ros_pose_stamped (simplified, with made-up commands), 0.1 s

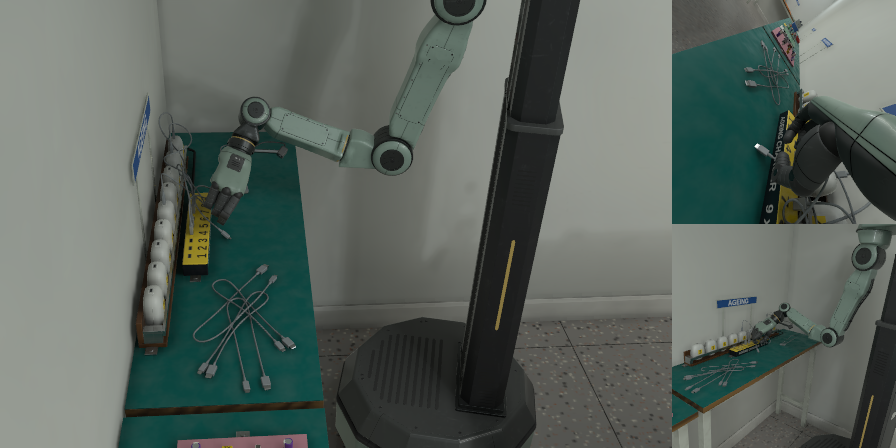R 568 205 52, 34 18 -92, -12 98 15, 8, tips 22 37 129, 24 75 131, 8 53 89, -14 48 79. Base. Camera 91 1732 1114, 11 -82 -56, -99 -16 4
pose: {position: {x: 0.5683, y: 0.2051, z: 0.0517}, orientation: {x: -0.045, y: 0.980, z: 0.083, w: 0.178}}
gripper: {position: 0.0077}
thumb: {thumb_x: 0.0221, thumb_y: 0.0372, thumb_z: 0.1288}
index: {index_x: 0.0238, index_y: 0.0754, index_z: 0.1305}
middle: {middle_x: 0.0082, middle_y: 0.0525, middle_z: 0.0891}
ring: {ring_x: -0.0136, ring_y: 0.0484, ring_z: 0.0793}
base: {forward: 0.0000, left: 0.0000, turn_left: 0.000}

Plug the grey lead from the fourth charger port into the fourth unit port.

pose: {position: {x: 0.5682, y: 0.2061, z: 0.0496}, orientation: {x: -0.045, y: 0.980, z: 0.083, w: 0.175}}
gripper: {position: 0.0079}
thumb: {thumb_x: 0.0222, thumb_y: 0.0369, thumb_z: 0.1288}
index: {index_x: 0.0230, index_y: 0.0754, index_z: 0.1305}
middle: {middle_x: 0.0082, middle_y: 0.0525, middle_z: 0.0892}
ring: {ring_x: -0.0136, ring_y: 0.0486, ring_z: 0.0790}
base: {forward: 0.0001, left: 0.0000, turn_left: 0.000}
